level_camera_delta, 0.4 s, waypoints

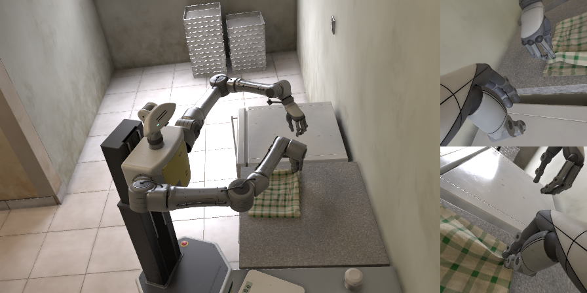R 215 1317 1439, 0 100 0, 22 0 97, 0, tips 17 43 135, 27 53 135, 5 53 134, -11 51 132. L 247 1250 1646, 4 100 -7, -54 8 84, 32, tips 15 -26 134, 25 -75 135, 6 -75 135, -11 -75 131. Camera 1367, -7 62 78, 99 11 0

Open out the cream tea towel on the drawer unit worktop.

R405453446500554500501t504533484i493482492m500492496r500501500 L490517425506546501500t500500500i499500499m500500500
